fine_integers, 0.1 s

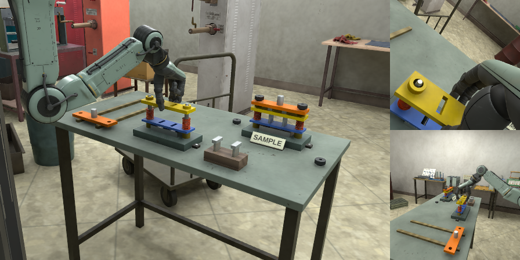R 432 205 131, 0 0 -100, 73 68 0, 45, tips 19 25 148, 31 89 149, 9 89 150, -13 52 67. Base. Camera 218 -998 507, 24 90 -36, 97 -24 4
43213,20457,13109,12599,28778,-35,4450,1943,2521,14833,3061,8874,14950,864,8889,14964,-1333,5200,6715,0,0,0

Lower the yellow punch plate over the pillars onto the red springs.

43127,20388,12329,12696,28662,-119,2967,2266,6627,13430,2862,6799,14446,702,6813,14232,-1332,5209,6718,6,0,-1
